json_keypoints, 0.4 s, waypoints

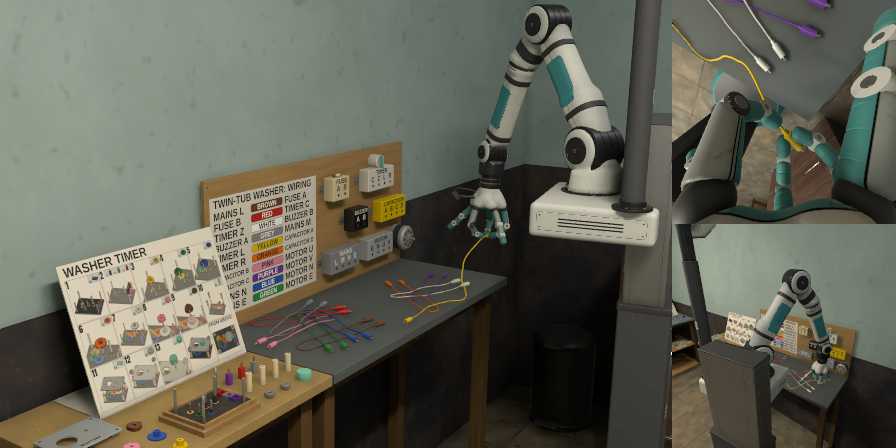R 382 -205 136, 3 7 -100, -52 -85 -7, 19, tips 0 -17 133, 113 -36 129, 11 14 133, -11 14 133, -113 -36 129. Base. Camera -255 2130 721, 42 -88 -22, -90 -43 0
{"arm": {"points": [377.8, -212.6, 255.3, 392.1, -188.3, 137.1, 371.9, -221.1, 134.2], "thumb": [0.0, -16.8, 132.5], "index": [113.1, -36.5, 129.0], "middle": [10.7, 13.9, 132.6], "ring": [-10.8, 13.9, 132.7], "little": [-112.7, -36.4, 129.2]}, "base": [0.0, 0.0, 0.000]}

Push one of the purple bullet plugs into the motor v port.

{"arm": {"points": [374.9, -226.7, 170.9, 388.7, -205.2, 52.3, 370.7, -235.1, 50.0], "thumb": [0.0, -17.4, 133.1], "index": [113.1, -36.4, 129.2], "middle": [-8.2, 10.9, 122.6], "ring": [9.2, 12.9, 122.7], "little": [-113.0, -36.4, 129.6]}}
